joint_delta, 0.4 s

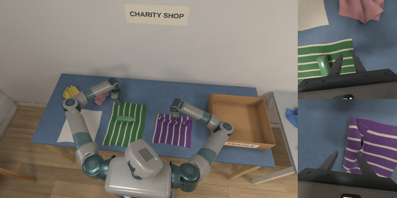R joints 68 39 -75 111 63 -92 -23, 609 -188 898, 21 0 -98, -98 -1 -21, 77. L joints 88 40 -99 84 89 -79 -46, 685 289 902, 0 0 -100, 100 0 0, 39. Torso joints 732. Base. Camera -100 -79 2245, 53 7 -85, 11 -99 -2

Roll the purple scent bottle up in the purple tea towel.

R525449490340596488405500 L501501500501500500501500 B500500500
